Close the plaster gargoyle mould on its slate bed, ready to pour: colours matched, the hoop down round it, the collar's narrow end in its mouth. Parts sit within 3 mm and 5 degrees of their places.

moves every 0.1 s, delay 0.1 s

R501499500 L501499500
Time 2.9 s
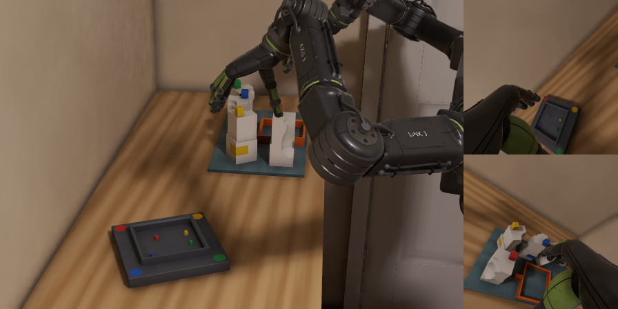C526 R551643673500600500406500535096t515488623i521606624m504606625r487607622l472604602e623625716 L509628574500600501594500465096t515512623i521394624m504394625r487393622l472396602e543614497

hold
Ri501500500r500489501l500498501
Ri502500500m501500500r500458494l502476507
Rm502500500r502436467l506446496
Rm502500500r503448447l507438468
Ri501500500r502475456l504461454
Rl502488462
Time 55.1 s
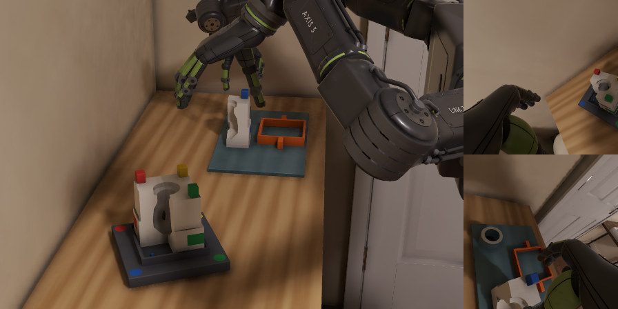C526 R509658692500600500580500560074t515502624i524591625m506592625r490540566l479539559e562593672 L496602518500600501599500487096t515512623i521394624m504394625r487393622l472396602e548587450

R501507499t500507500i500495500m500495500
R501517498e494508496
R501525499t500507500i500495500m500495500e494511495
R500528499t500506500i500495500m500495500e492514494
R501524499t500505500i500495500m500495500
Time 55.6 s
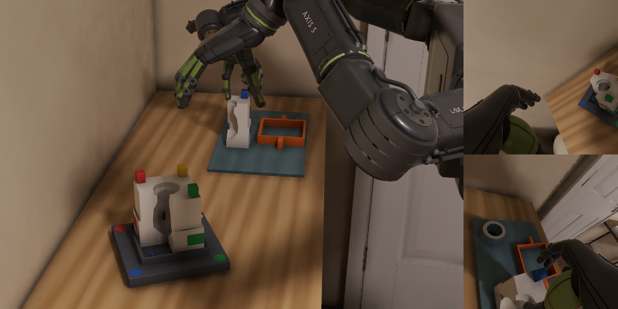C526 R508666692500600500580500560062t516509624i524586625m506586625r490540566l479539559e561596671 L496602518500600501599500487096t515512623i521394624m504394625r487393622l472396602e548587450

R501515500t499505500i500495500m500495500
R502507500t499504500i500495500m500495500
Rt500504500i500495500m500495500
Rt500499500i500495500m500495500
Ri500495500m501500500
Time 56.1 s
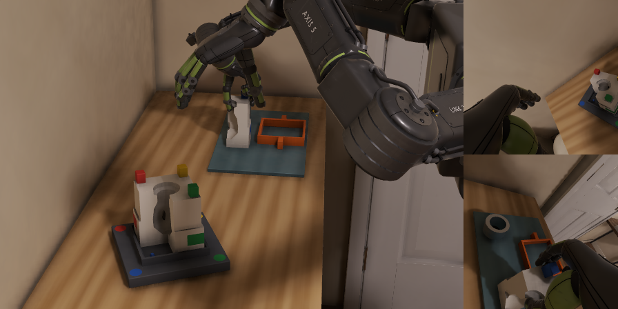C526 R508672692500600500580500560050t515513624i524577625m506579626r490540566l479539559e560600670 L496602518500600501599500487096t515512623i521394624m504394625r487393622l472396602e548587450

Ri500495500m500501500
R501499499i500498500
Rt501513499i499495499m500493499r500501499l500500499
Rt502526496i498489498m500486497r500500497l501500497
Rt503535491i498483496m500482495
Rr500500497
R501495500t502534491i498481496m500482495r500500497l501500497
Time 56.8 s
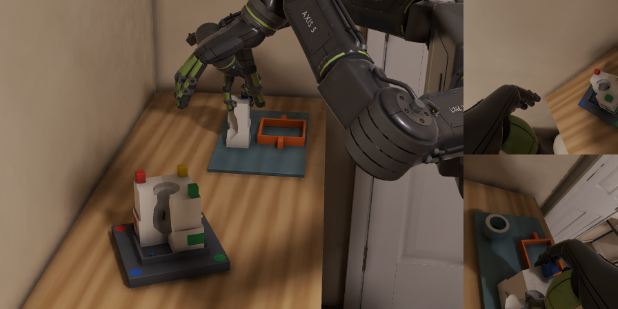C526 R508673692500600500580500560044t515516624i524574625m506577625r491540563l479539557e560600670 L496602518500600501599500487096t515512623i521394624m504394625r487393622l472396602e548587450

R501491500
R501484500r500500497
R502480499t503535490r500500497l500500498
R502479499
R501483499
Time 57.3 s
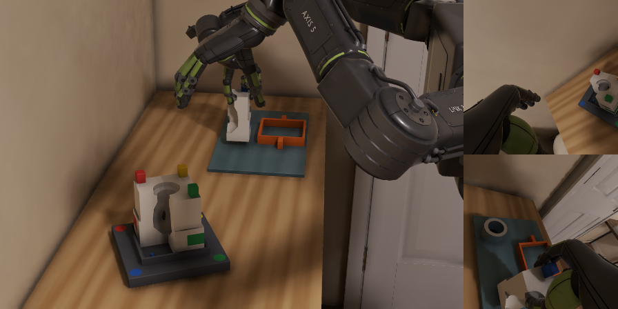C526 R508666692500600500580500560044t515516624i525573626m506577625r491540558l479539553e561596671 L496602518500600501599500487096t515512623i521394624m504394625r487393622l472396602e548587450

R501490499r499501498l500501499
hold
hold
Rt504535490r500502499l500501499
R501496499
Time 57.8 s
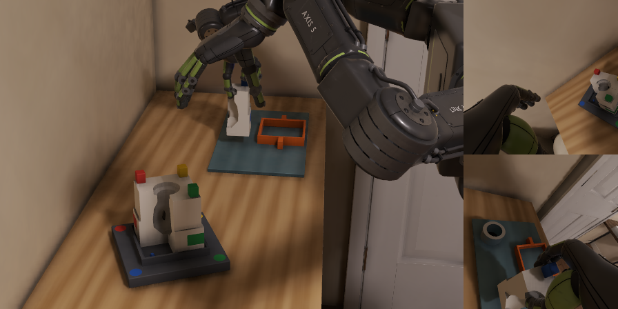C526 R508664692500600500580500560044t515516624i525573626m506577625r490541557l479540552e561595671 L496602518500600501599500487096t515512623i521394624m504394625r487393622l472396602e548587450

R501488497500499500500
R499480493500496500500
R496478483500489500500
R493478473500482500500e500483497
R490480464500476500500e499482495
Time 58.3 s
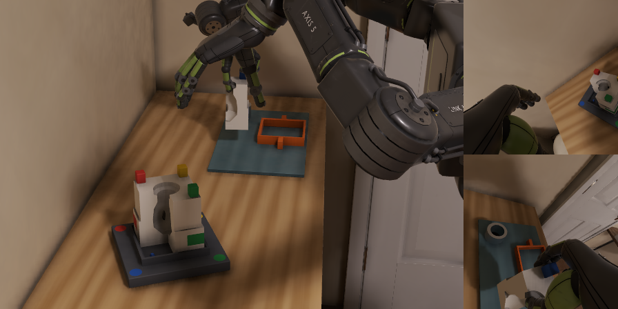C526 R506656686500600500569500572044t515516624i525573626m506577625r490542556l478541551e563590671 L496602518500600501599500487096t515512623i521394624m504394625r487393622l472396602e548587450

R488481460499473500500e498484494
R488482458499472500500e497485493
R488484458500472500500
R488486458500471500500
R488486458499471500500
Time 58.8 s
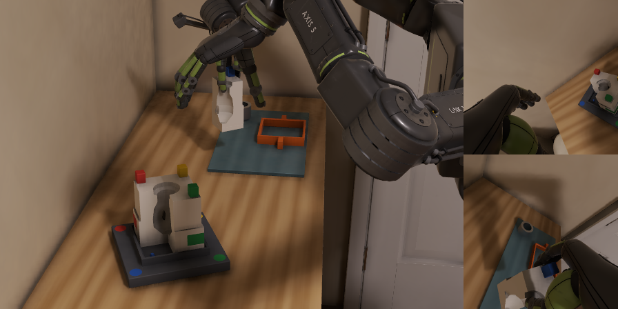C526 R500649666500600500529500596044t515516624i525573626m506577625r490542556l478541551e562583669 L496602518500600501599500487096t515512623i521394624m504394625r487393622l472396602e548587450

R489486458499472500500
R488485458499472500500e495489489
R488485458500471500500e495489489
R488486459500471501500e495490489
R488486459499471501500
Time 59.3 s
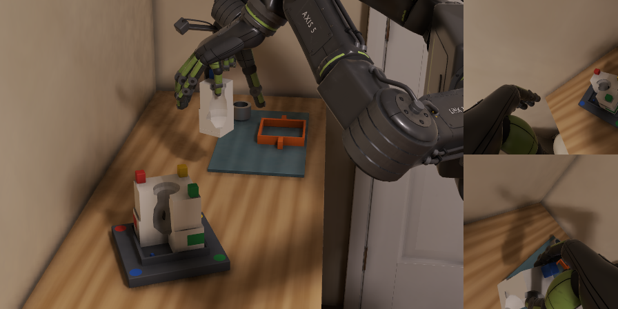C526 R492642644500600500475500597044t515516624i525573626m506577625r490542556l478541551e560578664 L496602518500600501599500487096t515512623i521394624m504394625r487393622l472396602e548587450

R489486459499472500500
R489485459499472500500
R489486459500471500500
R488486460500471500500e494495489
R488486459499472500500e494495488
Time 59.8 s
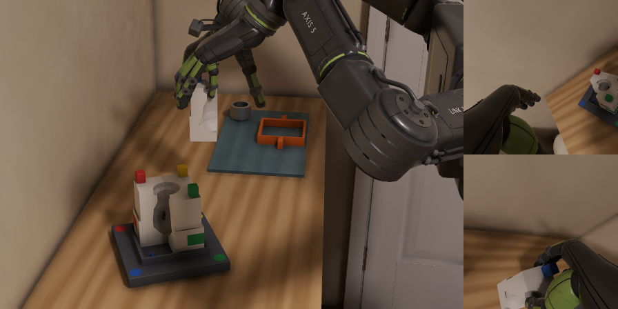C526 R484635619501600500425500566044t515516624i525573626m506577625r490542556l478541551e556574658 L496602518500600501599500487096t515512623i521394624m504394625r487393622l472396602e548587450

R488485459499472501500e494496488
R489486459499472501500
R489485460499472501500
R489486460500471500500
R488486461500471500500
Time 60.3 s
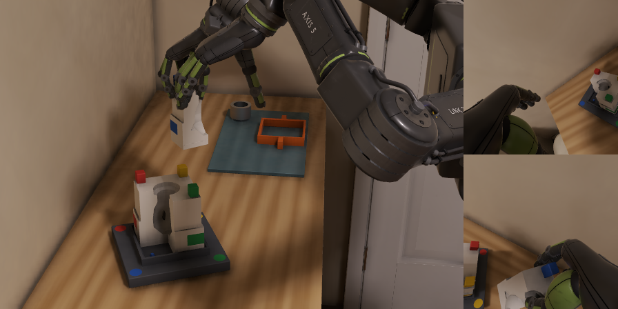C526 R478629599500600499403500524044t515516624i525573626m506577625r490542556l478541551e553573653 L496602518500600501599500487096t515512623i521394624m504394625r487393622l472396602e548587450

R488486461499472500500
R488487460499472500500e488506479
R488486460500471501500
R489486460500471501500
R489487460499472500500
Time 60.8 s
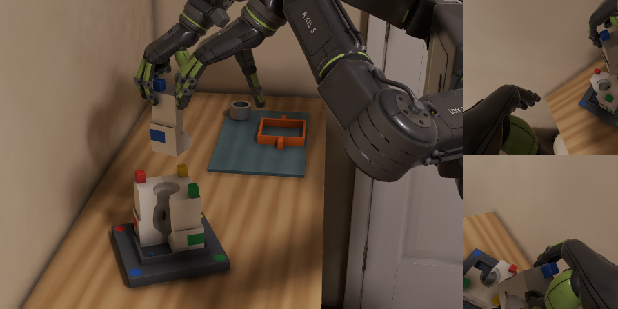C526 R470622575501600500406501465044t515516624i525573626m506577625r490542556l478541551e545578639 L496602518500600501599500487096t515512623i521394624m504394625r487393622l472396602e548587450

R489489461499472500500
R489492462500472501500
R491498467500475501500
R493503472500479500500
R494508477500482500500
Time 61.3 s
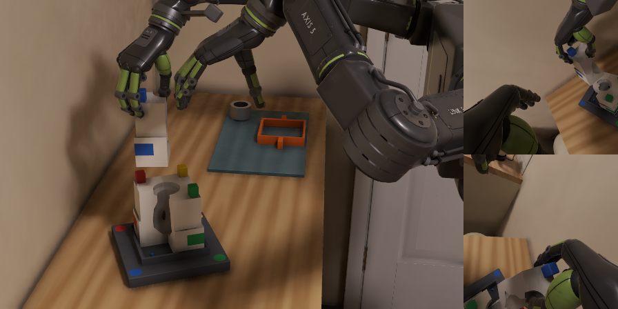C526 R463620555502600500433501426044t515516624i525573626m506577625r490542556l478541551e539586616 L496602517500600501599500487096t515512623i521394624m504394625r487393622l472396602e548587450

R497518482500485501500
R499529488500487501500
R500535492500489501500
R502537496501494501500
R504539501501498501500
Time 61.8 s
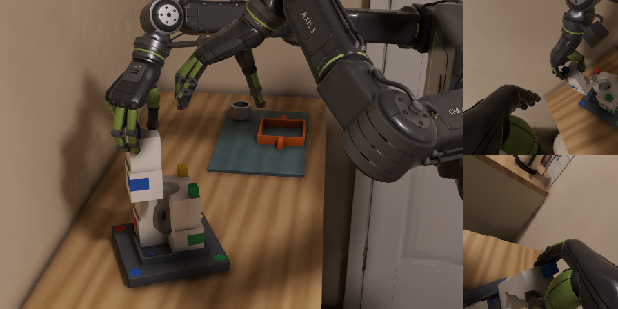C526 R461637547501600500451500413044t515516624i525573626m506577625r490542556l478541551e539596598 L496602517500600501599500487096t515512623i521394624m504394625r487393622l472396602e548587450

R504540506t505535490i497482495r499501499l500501500e496522516 Le500500500
R505541506e497521513
R506539504e498521508
R505530503e500518502
R504519503e500512498
